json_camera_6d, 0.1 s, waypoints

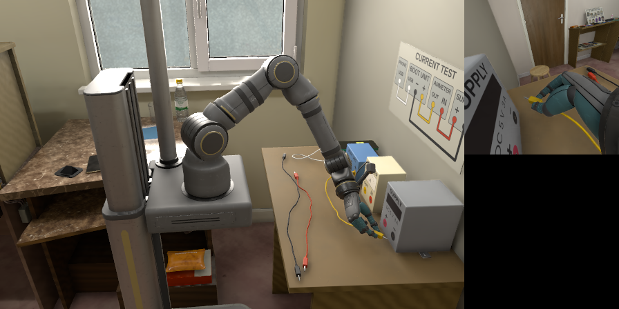R 371 202 974, 66 73 -14, -60 42 -68, 2, tips 12 30 104, 13 49 105, 5 38 53. Base. Camera 693, -3 -88 -47
{"arm": {"position": [0.371, 0.202, 0.974], "rotation": [0.439, -0.534, -0.723, -0.605, 0.420, -0.677], "gripper": 0.002, "thumb": [0.012, 0.030, 0.104], "index": [0.013, 0.049, 0.105], "middle": [0.005, 0.038, 0.053]}, "base": [0.000, 0.000, 0.000]}

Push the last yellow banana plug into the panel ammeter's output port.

{"arm": {"position": [0.364, 0.176, 1.005], "rotation": [0.488, -0.566, -0.664, -0.491, 0.451, -0.745], "gripper": 0.001, "thumb": [0.014, 0.040, 0.101], "index": [0.015, 0.039, 0.102], "middle": [0.005, 0.038, 0.053]}, "base": [0.000, 0.000, 0.000]}
